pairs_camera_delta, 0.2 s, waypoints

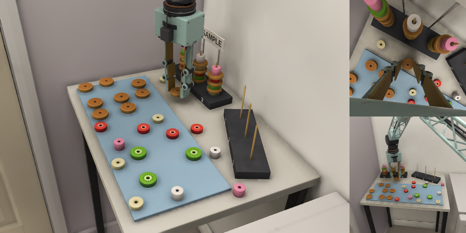R 9 -94 1170, -2 81 58, 74 40 -53, 46. Camera 659, 2 -81 -58

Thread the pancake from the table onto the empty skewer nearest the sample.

position x=+25 y=-14 z=-28 rotation rx=+0.1 ry=-5.4 rz=-3.2 grip=-1
